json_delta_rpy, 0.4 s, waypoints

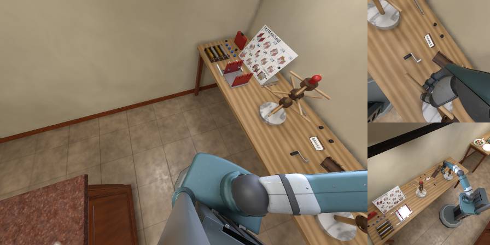R 362 -506 1102, -53 40 -75, 63 -41 -66, 6, tips 16 36 124, 23 58 125, 7 57 125. Base. Camera -6 200 1737, 38 19 -90, 45 -89 0

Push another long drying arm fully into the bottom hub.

{"arm": {"position": {"x": -22.8, "y": -31.1, "z": -79.2}, "rotation": {"roll": -0.6, "pitch": 0.6, "yaw": -12.3}, "grip": 0.00, "thumb": {"thumb_x": 1.7, "thumb_y": 16.9, "thumb_z": -6.6}, "index": {"index_x": -1.6, "index_y": -9.0, "index_z": -3.1}, "middle": {"middle_x": -0.8, "middle_y": -8.6, "middle_z": -3.6}}}
